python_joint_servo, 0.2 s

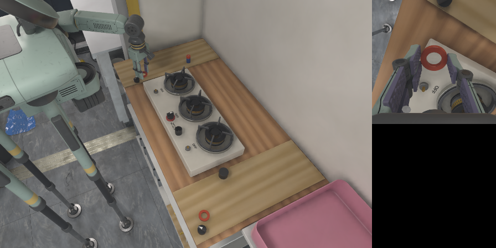R joints -93 109 72 135 65 89 27, 522 111 928, 0 0 -100, 95 32 0, 38. Torso joints 621. Base. Camera 145 -810 1763, 34 51 -79, 82 -57 -1
arm.servo_j([-1.623, 1.894, 1.257, 2.349, 1.127, 1.557, 0.469])
arm.gripper.move(0.038)
torso.move(0.621)
base.move(0.000, 0.000, 0.000)

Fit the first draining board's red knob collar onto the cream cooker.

arm.servo_j([-1.459, 1.898, 1.244, 2.373, 1.107, 1.549, 0.165])
arm.gripper.move(0.029)
